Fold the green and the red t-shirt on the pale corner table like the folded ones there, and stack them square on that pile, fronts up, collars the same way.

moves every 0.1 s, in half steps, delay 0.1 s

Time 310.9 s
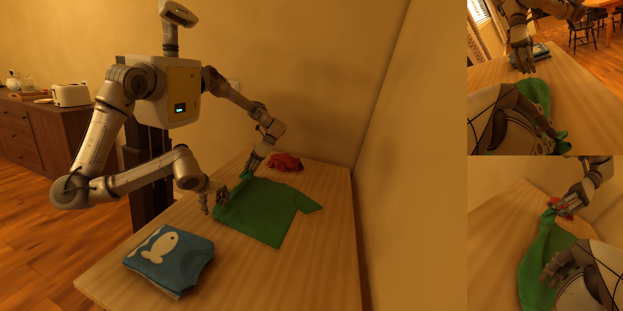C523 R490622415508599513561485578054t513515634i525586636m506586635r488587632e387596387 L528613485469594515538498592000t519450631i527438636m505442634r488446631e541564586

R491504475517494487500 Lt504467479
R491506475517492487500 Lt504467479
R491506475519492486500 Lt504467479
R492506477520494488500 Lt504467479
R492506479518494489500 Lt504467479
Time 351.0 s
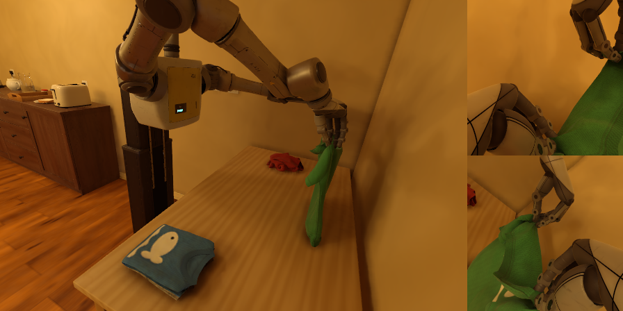C523 R577551405526596488576488564000t518549632i526562636m506560636r489555632e468472368 L598552448524596487437526573000t518452632i525440636m506443635r489448632e562531561

R456544520502498506500t502523489 L458542520505506505500t502476488
R453544523504498505500t502523489 L454544523505506505500t502476488
R449546525504498505500t502523489 L451544524504508505500t502476488e490516525
R445546526504498505500t502523489m500490495r500499500 L444542524504508505500t502476488e490516530
R441544527502496506500t502523489 L443542526504508505500t502476488e488518526
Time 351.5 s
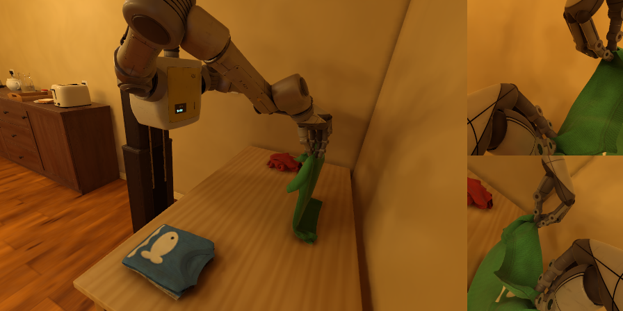C523 R565563411521597490576490565000t519549632i525563636m506560636r489555632e464482360 L587563454520597489441521578000t518452632i525440636m506443635r489448632e559536568

R439544527502496506500t502523488 L441542527504508505500t502476488e487522527
R438544530504496505500t502523488i496480492 L440544529504506505500t502476488e486522525
R438544530504498505500t502523488 L438544530505506505500t502476488
R436542530502498506500t502523488 L436542530505508505500t502476488
R436540530502498506500t502523488i498479491 L435540528504508505500t502476488
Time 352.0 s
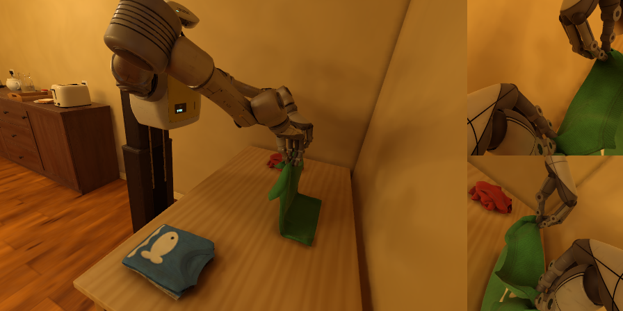C523 R550574418517598492574493566000t518549632i524563636m506560636r489554632e459493354 L572575461516598491445516582000t518452632i525440636m506443635r489448632e555542576

R436540530502498506500t502523488 L436538530504508505500t502476488
R436538530504496507500t502523488 L438536530504508505500t502476488
R437538528t502523488i495480492e492530492 L438534530504508505500t502476488
R439536527502498506500t502523488e491528490 L439534527504506505500t502476488
R441532527502498506500t502523488e492532492 L441532527505506505500t502476488
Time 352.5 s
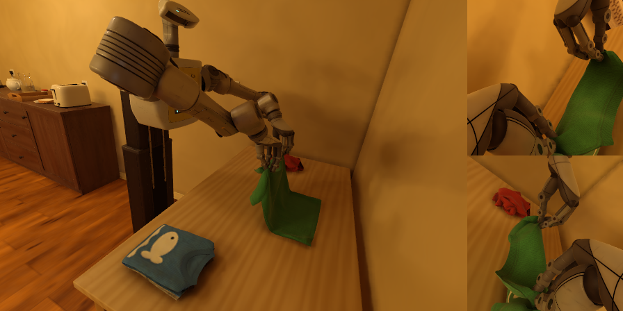C523 R534584426513599494573495568000t518549632i527562636m506560636r489554632e455503350 L556585469512599493450512586000t518452632i525440636m506443635r489448632e550548583

R443528526502496508500t502523488e492534494 L443530526505508505500t502476488
R449526525t502523488e492528494 L448526523504508505500t502476488e495490514
R460518519502498506500t502523488 L459518516504506505500t502476488e515450508
R471512514t502523488 L470510510503504503500t502476488e530414496
R476510511503498503500t502523488 L474508503501506502500t502476488e544366478
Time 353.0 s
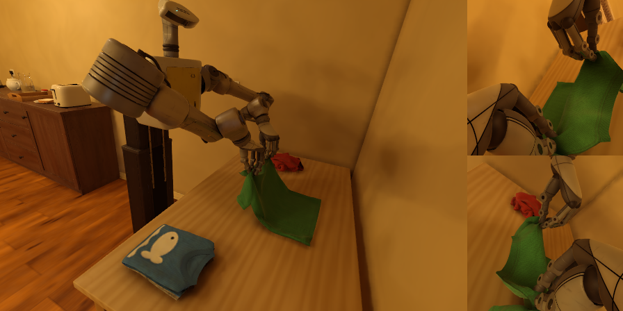C523 R522591432508600496572497569000t518549632i526562636m506560636r489554632e453509349 L543591475508600496455507589000t518452632i525440636m506443635r489448632e551541585

R475510509503498503500t502523488 L475508509501504504500t502476488e546330463
R470512510504498505500t502523488e498502499 L474510520504504507500t502476488e533342456
R463514516502498506500t502523488e498516499 L467512524505504509500t502476488e520374453
R460514519502498508500t502523488e498522499 L462514521505506509500t502476488e515402450
R462514519504498507500t502523488e498518499 L462512519505506509500t502476488e512416447
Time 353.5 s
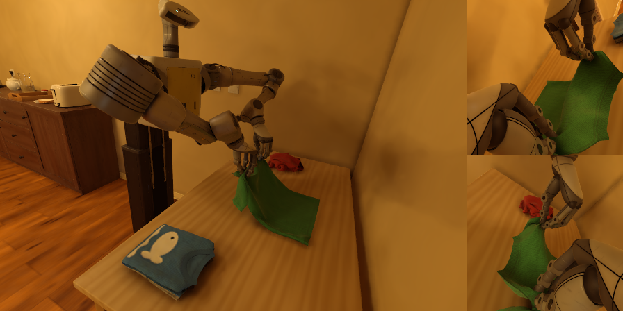C523 R514595435504600498571499570000t518549632i526562636m506560636r489554632e452513348 L536595478504600497458504591000t518452632i525440636m506443635r489448632e559508575

R464514518504498507500t502523488 L464514518505506509500t502476488e507438450
R465514516504498507500t502523488 L465514516505506509500t502476488e506450453
R465512516504500507500t502523488 L465512516504506507500t502476488e506456453
R465510516504500507500t502523488 L465510516504506507500t502476488e504462453
R465510518502498508500t502523488e514490505 L467508515505506509500t502476488e502462456
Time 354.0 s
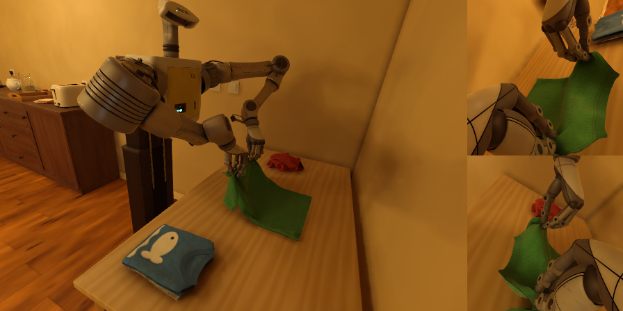C523 R505598440497600501571501571000t518549632i526562636m506560636r489554632e450517348 L527599483497600500463499593000t518452632i525440636m506443635r489448632e560496564

R467508517502498508500t502523488e526464512 L467508515505506509500t502476488e501470458
R469504517504498507500t502523488e531454514 L469506515504506507500t502476488e501472460
R470504512504498507500t502523488e527458513 L473506514504506507500t502476488e500482471
R479502508502498506500t502523488e520472511 L484502509504504505500t502476488
Rt502523488e510490506 Lt502476488
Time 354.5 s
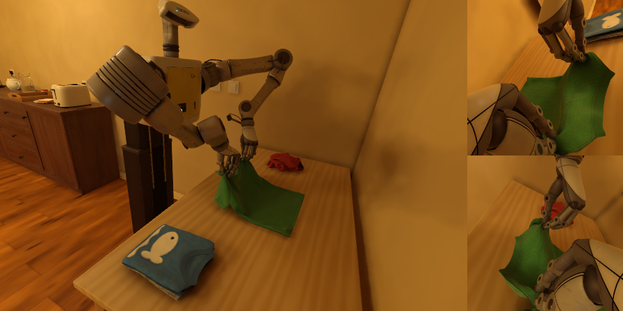C523 R497600443491600504569503572000t518549632i526562636m506560636r489554632e456509350 L520601487491600504468494594000t518452632i525440636m506443635r489448632e560490557

Rt502523488 Lt502476488
Rt502523488 Lt502476488
Rt502523488 Lt502476488
Rt502523488 Lt502476488
Rt502523488 Lt502476488
R501498502t502523488 Lt502476488
Rt502523488 Lt502476488
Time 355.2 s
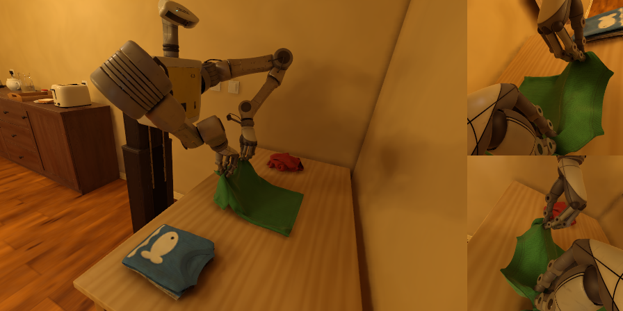C523 R497600444490599504569504572000t518549632i526562636m506560636r489554632e456509350 L519601487490599504468493594000t518452632i525440636m506443635r489448632e560490556

Rt502523488 Lt502476488
R498498501t502523488 Lt502476488
Rt502523488 Lt502476488
Rt502523488 Lt502476488
Rt502523488 Lt502476488
Rt502523488 Lt502476488
Rt502523488 Lt502476488
Rt502523488 Lt502476488
Rt502523488 Lt502476488
Rt502523488 Lt502476488
Rt502523488 Lt502476488
Rt502523488 Lt502476488
Rt502523488 Lt502476488
Rt502523488 Lt502476488
Rt502523488 Lt502476488
Rt502523488 Lt502476488
Rt502523488 Lt502476488
Rt502523488 Lt502476488
Rt502523488 Lt502476488
Rt502523488 Lt502476488
Rt502523488 Lt502476488
Rt502523488 Lt502476488
Rt502523488 Lt502476488
Rt502523488 Lt502476488
Rt502523488 Lt502476488
Rt502523488 Lt502476488
Rt502523488 Lt502476488
Rt502523488 Lt502476488
Rt502523488 Lt502476488
Rt502523488 Lt502476488
Rt502523488 Lt502476488
Rt502523488 Lt502476488
Rt502523488 Lt502476488
Rt502523488 Lt502476488
Rt502523488 Lt502476488
Rt502523488 Lt502476488
Rt502523488 Lt502476488
Rt502523488 Lt502476488
Rt502523488 Lt502476488
Rt502523488 Lt502476488
Rt502523488 Lt502476488
Rt502523488 Lt502476488
Rt502523488 Lt502476488
Rt502523488 Lt502476488
Rt502523488 Lt502476488
Rt502523488 Lt502476488
Rt502523488 Lt502476488
Rt502523488 Lt502476488
Rt502523488 L498500501t502476488
R499506502t502523488 L496506499t502476488
R499518504501500502500t502523488 L493516498501500502500t502476488
R502524506t502523488 L495522497t502476488
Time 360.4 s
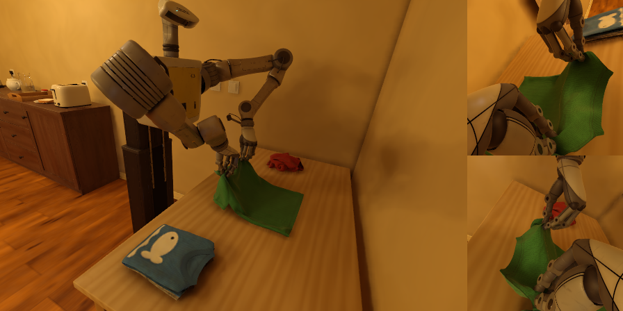C523 R497601444490599504569504572000t518549632i526562636m506560636r489554632e457510351 L519602487490599504468493594000t518452632i525440636m506443635r489448632e561492556

R501524504502500501500t502523488 L497524497501500504500t502476488
R499524504503500503500t502523488 L497524497t502476488
R499524504t502523488 L495524497502500501500t502476488
R499524504501500502500t502523488 L495524497502500501500t502476488
R499522504501500502500t502523488e514514506 L496522499501500504500t502476488
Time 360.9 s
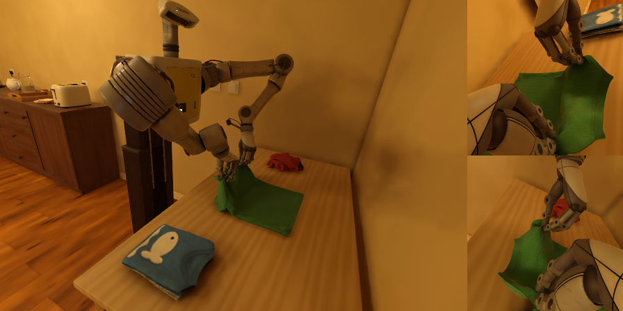C523 R498608445488599506569504572000t518549632i526562636m506560636r489554632e459516351 L518608486488599506468490594000t518452632i525440636m506443635r489448632e563498553

R499522502501500502500t502523488 L496522499t502476488e504530507
R499522502501500504500t502523488 L498522501501500502500t502476488e503534510
R497520505t502523488 L496522501501500502500t502476488e503534512
R497522503501500502500t502523488 L496522501501500504500t502476488e501532510
R496520501501502502500t502523488 L496520501t502476488e501528512
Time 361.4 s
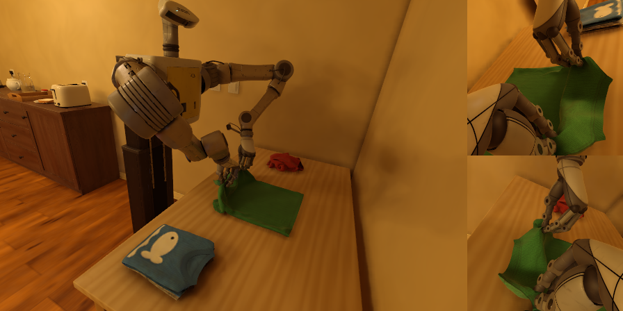C523 R498614446485599507569506572000t518549632i526562636m506560636r489554632e461520352 L518614485485599507469489594000t518452632i525440636m506443635r489448632e563506555

R496520501t502523488 L496518501501498502500t502476488e501528510
R495520504t502523488 L493520504t503475488e499534511
R493520504501500502500t502523488 L493520504500498500500t503475488e501532512
R491520505501502502500t502523488 L491520505500498500500t503475488e501534512
R488518503t502523488 L489518505502498499500t503475488e498534509
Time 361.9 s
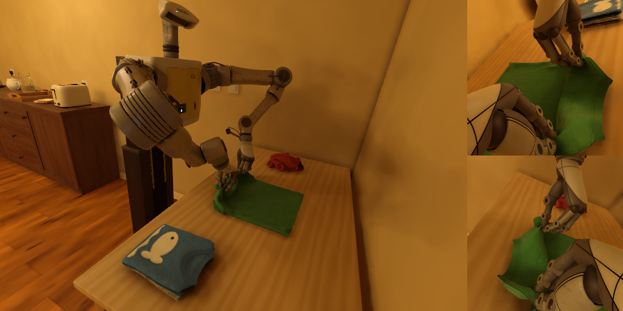C523 R497619446484598507569506572000t518549632i526562636m506560636r489554632e461526353 L517620486483598507468487594000t518452633i525440636m506443635r489448632e563514558

R487520504t502523488 L488520508502498501500t503475488
R485520504501502502500t502523488 L488518508501498502500t503475488
R485520504t502523488 L488520508t503475487
R485518506t502523488 L486518508500498500500t503475487e498528509
R483516507t502523488 L484516509500498500500t503475487e495534512
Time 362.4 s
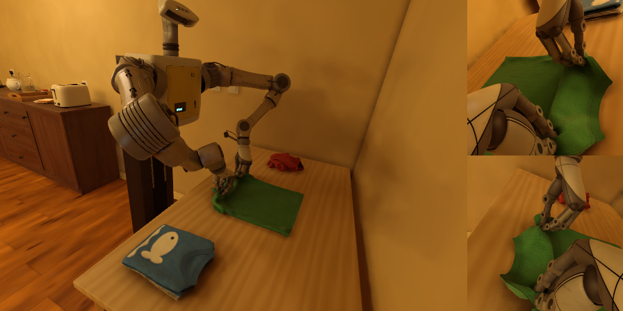C523 R494625447483598508570507571000t518549632i526562636m506560636r489554632e458532353 L514625488482598508466486593000t518452633i525440636m506443635r489448632e563522560

R481516505501502502500t502523488 L484516511502496501500t503475487e494534516
R481516505t502523488 L485516512t503475487
R481518505t502523488 L485518512t503475487
R487512504t502523488 L488512508t503475487
Rt502523488 Lt503475487
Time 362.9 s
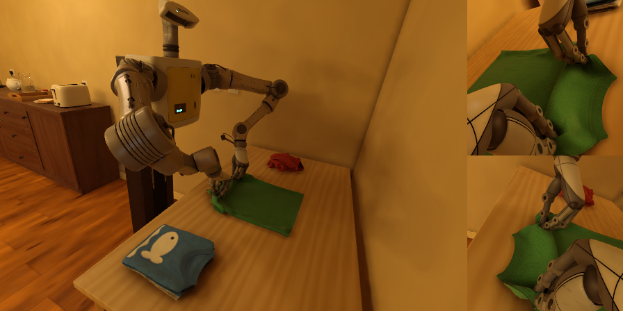C523 R489629448482598508571507570000t518549632i526562636m506560636r489554632e456538353 L510630490481598509464485592000t518452633i525440636m506443635r489448632e562529563

Rt502523488 Lt503475487
Rt502523488 Lt503475487
Rt502523488 Lt503475487
R496498501t502523488 Lt503475487
R490500503499502498500t502523488 L491500505499498498500t503475487
R483502505499504496500t502523488 L484502511499494496500t503475487
R477502508497504497500t502523488 L480504512498494494500t503475487
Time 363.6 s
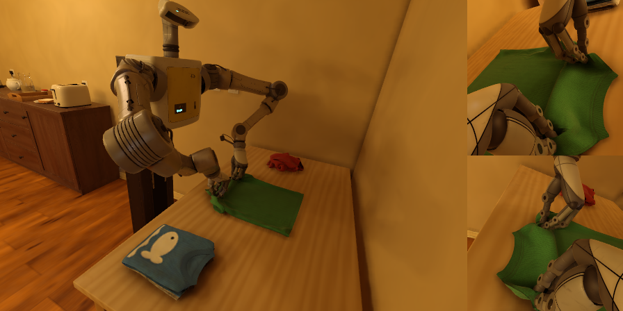C523 R488630449483598508572507569000t518549632i526562636m506560636r489554632e454540352 L509630491482598509464485592000t518452633i525440636m506443635r489448632e561531563

R477504508496504495500t502523488 L480502512498494494500t503475487e490532515
R479504508496504495500t502523488 L480502512498494494500t503475487e486538518
R481502505498504494500t502523488 L482504511498494494500t503475487e487536522
R483502505498504494500t502523488 L486502508498494494500t503475487e489532513
R487502504496504495500t502523488 L487500506498494494500t503475487
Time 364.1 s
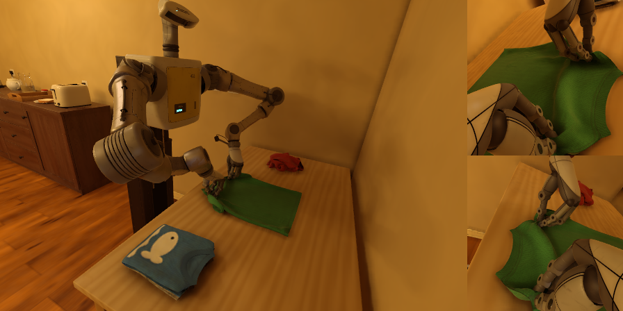C523 R483630450487599506574505567000t518549632i526562636m506560636r489554632e448546352 L505631493487599506458489590000t518452633i525440636m506443635r489448632e558540568

R489500505496504495500t502523488 L489500505498494494500t503475487
R493500504t502523488 L493500504498494494500t503475488
R496500501497502497500t501517492i496484493m500492496r500501500 L497500503t502481491i497515493m500506497r500498500
R498500501t499503498i498492497m500497498r500505500 Lt500496498i498506497m501500499r500494500
Rt498492502i499499499m500501499r500508500 Lt499507501i499500499m501496500r500491500
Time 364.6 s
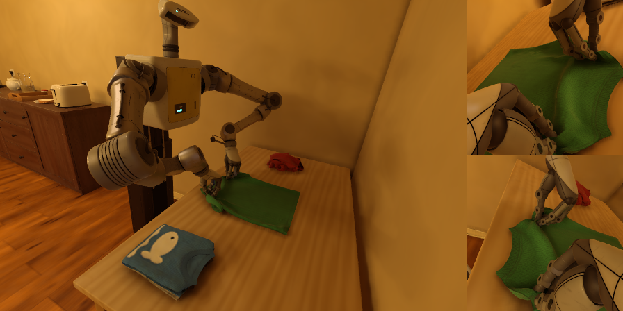C523 R482631451491599504576504564000t518549632i526562636m506560636r489554632e446550352 L504631494490599505454491588000t518452633i525440636m506443635r489447632e557544568

Rt498490502i499500499m500502499 Lt498509502i500499500m501495501r500492500
Rt498490502 Lt498510502i500499499
Rr500502500 Li500498500
Rt499496500i500503500m500503500r500504500 Lt499504500i500496500m500497500r500496500
Ri500503500
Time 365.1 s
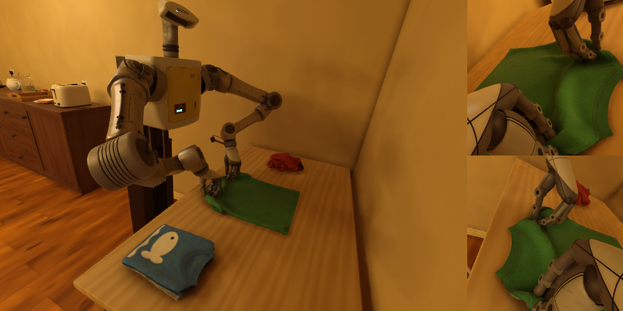C523 R482631451491600504576504564008t516537634i525562635m506562635r489562632e446550352 L504631494490599505454491588009t516463635i525438635m507438636r489438632e557544568

Rt500499500
Rt500499500i500502500m500502500r500502500
Rt500497500i500504500m500504500r500503500 Lt499503500i500497500m500496500r500497500
Ri500503500
hold
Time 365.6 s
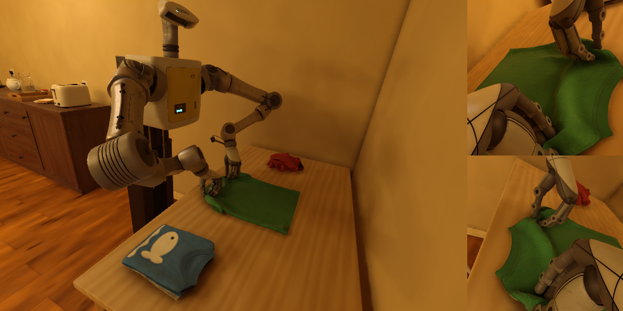C523 R482631451491600504576504564017t516534634i525567635m506568635r489568632e446550352 L504631494490599505454491588017t516466634i525433635m507433635r489432632e557544568

Rt500498500i500501500r500502500
Rt499497500i500503500m500503500r500504500 Lt499503500i500496500m500497500r500497500
hold
Li500497500r500497500
Ri500501500
Lt500501500
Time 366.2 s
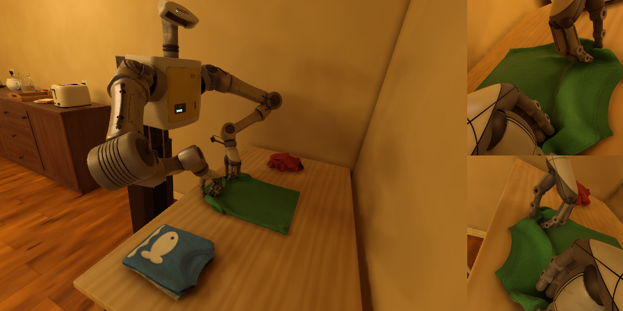C523 R482631451491600504576504564025t515530634i525571635m506571635r489572632e446550352 L504631494490599505454491588025t515470634i525429635m507429636r489428632e557544568

Rt500498500i500502500m500501500r500501500 Lm500499500
Rt499496500i500504500m500503500r500503500 Lt499504500i500497500m500497500r500497500
Ri500503500
hold
Lt500501500
hold
Rt500499500i500502500m500502500r500501500 Lm500499500
Rt500497500i500503500m500504500r500503500 Lt500503500i500497500m500496500r500497500
Ri500503500
hold
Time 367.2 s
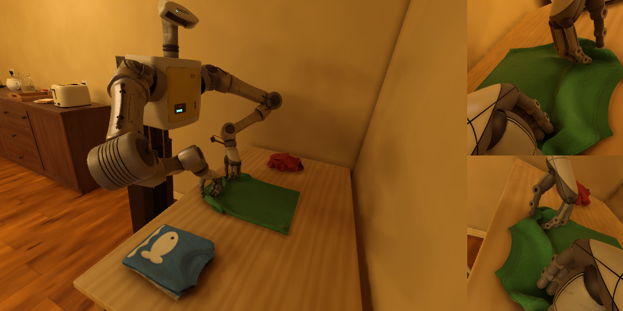C523 R482631451491600504576505564035t514525634i525576635m506577635r489577632e446550352 L504631494490599505454491588034t514474634i525424636m507424636r489424632e557544568

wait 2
R498498501i500501500r500501500 Li500499500r500499500
R499496498502498501500 L501498502498506501500t500501500
R501496496t500499500m500501500 L502496501499512502500e500482516
R504492493501498502500 L509492502499516502500i500499500m500499500r500499500
R508488490501498502500t500499500i500501500r500501499 L513488501499516502500
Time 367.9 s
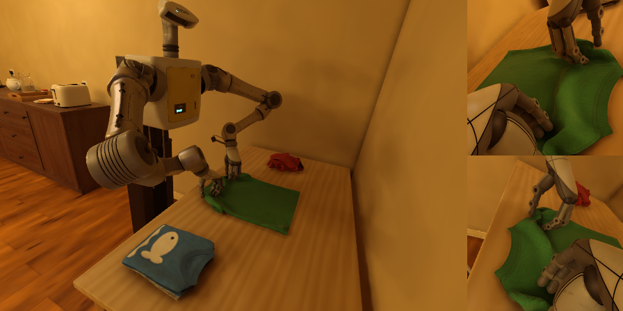C523 R482631450490599505576504565038t514523634i525578635m506578635r489579632e447548352 L504631494489599505459491591038t514477634i525422636m507422636r489421632e557541571

R510482485501496502500t500499500 L519482501499518502500t500501500i500499500
R511480480502496501500t500499500i500501500m500501500 L523480502499516504500
R515476477503498503500t500499500r500501500 L528476503499516504500t500501500i500499500m500499500r500499500
R516474475501498504500t500499500i500501500 L530474502499516504500
R519470472501498502500t500499500 L534470503499516504500t500501500i500499500r500499500
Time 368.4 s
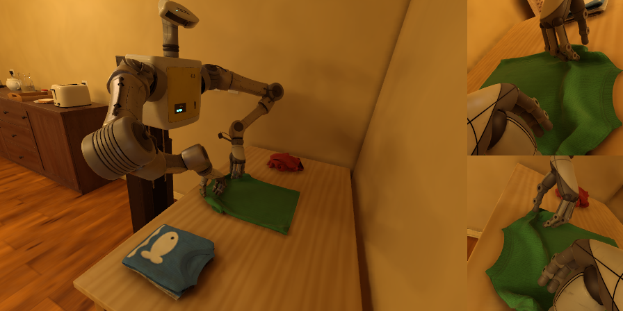C523 R485626445488599506574505567041t514522634i525579635m506580635r489580631e448537349 L510626495487599505473491596041t514477634i525421636m507421636r489420632e559528574

R521468469501498502500t500498500i500501500m500501500r500501500 L536468504499516502500
R520466467502498501500 L538468504499516502500t500502500i500499500m500499500r500499500
R522466467502496501500i500501500m500502500r500502500 L540466501499516504500t500501500
R523464465501496502500e512422497 L542464501499516504500t500502500i500499500m500498500r500498500
R523464465501498504500 L542464503501516502500t500501500
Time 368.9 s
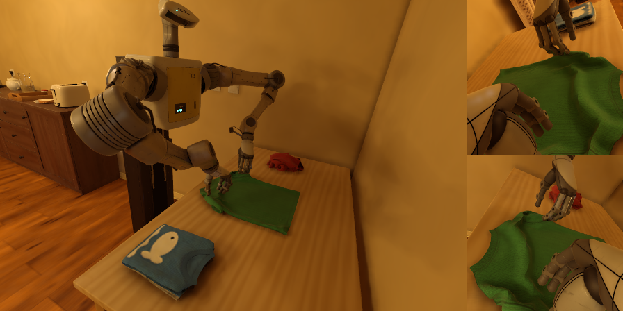C523 R491618437486599507572505569044t514521634i525581635m506581635r488582631e448521347 L520618495485599507487492599043t514479634i525419636m507420636r489419632e558511578

R516476477 L526476503501512502500
R506490490 L511490501
L500498500
hold
hold
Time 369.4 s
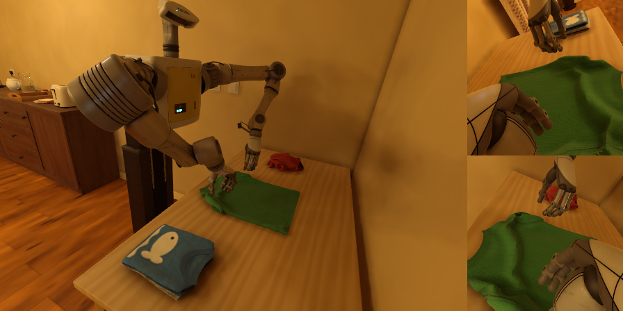C523 R494614433484598508572506569044t514521634i525581635m506582635r488582631e448515347 L525614495484598508494491599045t514480634i525419636m507418636r489418632e558505577

hold
hold
R496500501
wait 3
R498502492501496496500 L500500508499500498500
R495506483504492491500 L502504516496500495500
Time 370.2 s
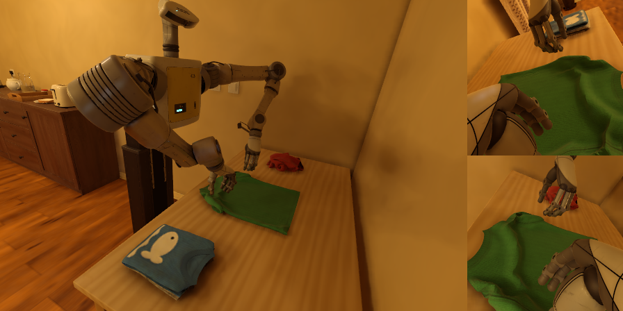C523 R494614432485599508571505570044t514521634i525581635m506582635r488582631e448515347 L525615496484598508494491599045t514480634i525419636m507418636r489418632e558506578

R493508475506490486500 L502506522496500493500
R492510471508490483500 L503508524496500493500
R491512467508488483500 L506508528498500492500
R490514465508486483500 L506510529497500490500
R492514465509486481500 L506510529495500491500
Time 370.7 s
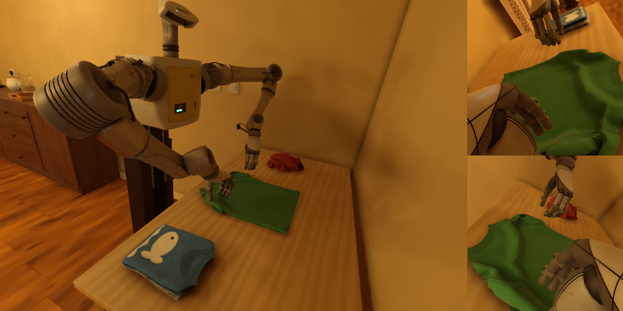C523 R492617425498599513563491577044t514521634i525581635m506582635r488582631e435519343 L527617502491600505494495600045t514480634i525419636m507418636r489418632e554509587

R492514465509488481500 L506510529495500491500e480516539
R490512465508488483500 L506510528495500491500e482512532
R491512467508488483500 L505508526496500493500
R493510473506490486500 L504508524496500495500
R494508479505492488500 L503506520498500494500
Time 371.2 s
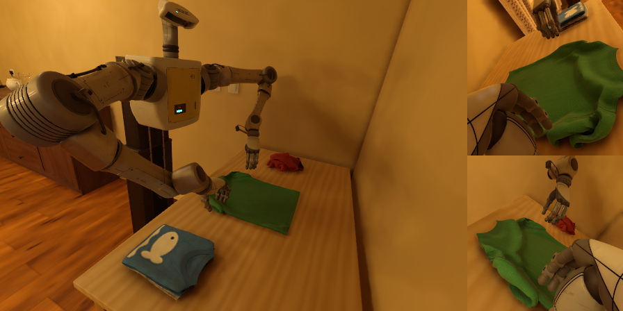C523 R491620417511597520552477582044t514521634i525581635m506582635r488582631e422524342 L529619508498600500494499600045t514480634i525419636m507418636r489418632e548513597

L501504512
R499502496
hold
hold
hold
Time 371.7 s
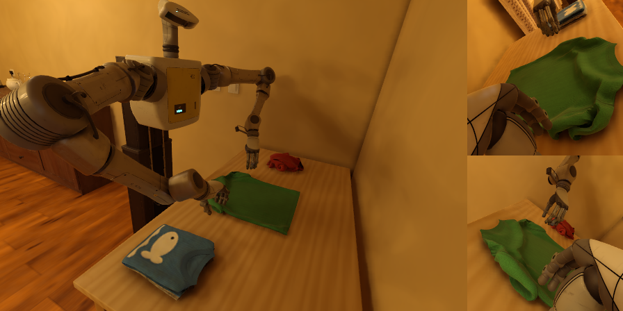C523 R491621415513597522550475583044t514521634i525581635m506582635r488582631e420525342 L530620510500600500493500600045t514480634i525419636m507418636r489418632e548513598

hold
hold
R499496502 L498498499
hold
R498498501 L498498501
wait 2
R500500515502500499500t500497500i500503500m500502500r500502500 L489498491492508500500t500503500i500497500m500498500r500498500
R500502529503500497500t500498500i500502500m500501500r500501500 L480500481486516502500t500501500i500499500m500499500r500499500
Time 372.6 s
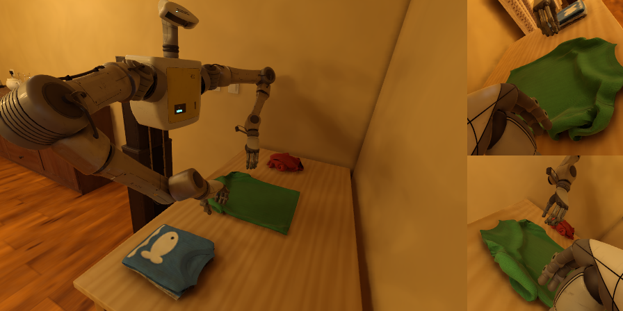C523 R491621415513597522550475583045t514520634i525581635m506582635r488582631e420525342 L529620509500600500494500600045t514480634i525419636m507418636r489418632e547514599

R499504535503500497500t499495500i500505500m500504500r500504500 L477502477484518502500t499504500i500496500m500496500r500496500
R499506534503500497500t500499500i500501500m500501500r500501500 L477502477484520502500t500501500i500499500m499499500r500499500
R501506533t499496500i500504500m500504500r500504500 L479504477482520503500t499504500i500496500m499496500r500496500
R503506532503500497500t500499500i500501500m500501500r500501500 L480504479482520503500t500501500i500499500m500500499r500500499
R502506531503500497500t499496500i500504500m500504500r500505500 L483506482482520503500t499504500i500496500m500496500r500496500
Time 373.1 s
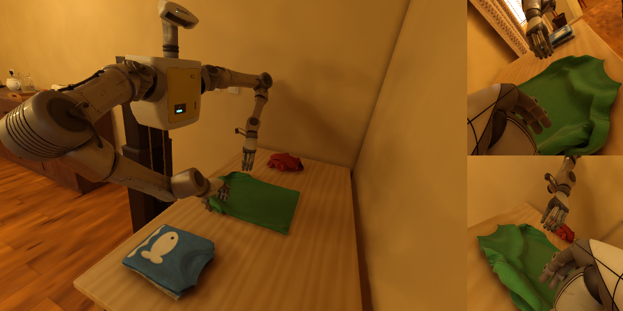C523 R492622424515596524549471582053t513516634i525586635m506586635r488586631e421533343 L524621503496599486511514598053t513484634i525415636m506414636r489414632e543526603

R502508531503500497500t500499500i500501500m500501500r500501500 L483506484484520502500t500501500i500499500m500499500r500499500
R504508528504500499500t499496500i500504500m500504500r500504500 L486508485484520502500t499504500i500496500m500496500r500496500
R504508528506500498500t500499500i500501500m500501500r500501500 L488508485482520503500t500501500i500499500m500499500r500499500
R505508526t499496500i500504500m500504500r500504500 L490508488482518503500t499504500i500496500m500496500r500496500
R505508526503500497500t499493500i500506500m500507500r500507500 L491508490484518502500t499506500i500494500m500494500r500494500
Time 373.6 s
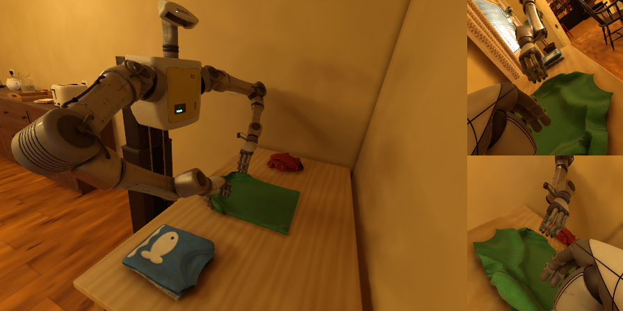C523 R493625431517595528549467581060t512513634i525589635m506589635r488590631e422541345 L520622498490596473528529592059t512487634i525411636m506411635r489411631e536540608

R506508528i500507500 L491510490490512501500t499508500i500493500m500493500r500493500
R505510526 L490514488r500495500
R506510523 L491518490
R505512519 L493520491
R502512516 L495522495
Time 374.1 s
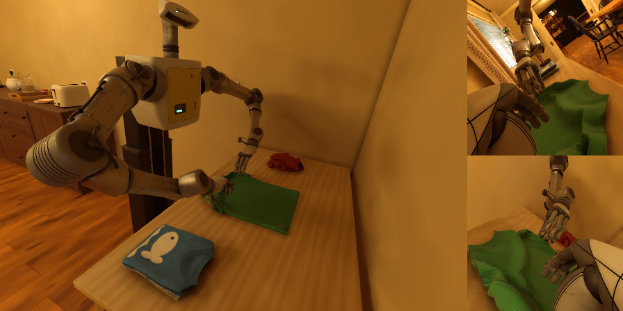C523 R495627438518594529548466581074t511506634i525596635m506596635r488597631e424548347 L518626495487594468534535588074t511495634i525404636m506404635r489403632e535547607

R501514510 L495522497
L495514497
R501502502
hold
Lt500499500
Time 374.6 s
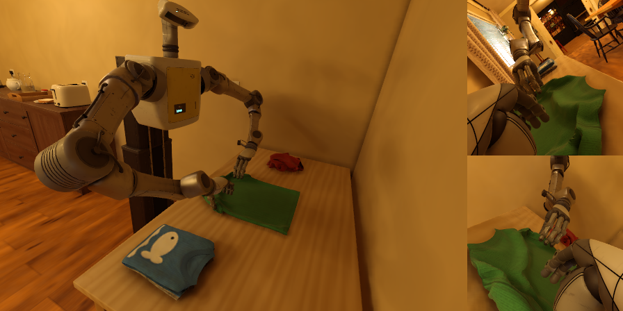C523 R496629439518594529548466581074t511506634i525596635m506596635r488597631e425550348 L518629495488594469534534588075t511495634i525404636m506404635r489403632e535549606

hold
hold
R498500494 L501504504
R499500490t500499499 L503504510
R498500486 L504504515
R498500484 L505504517t500503499
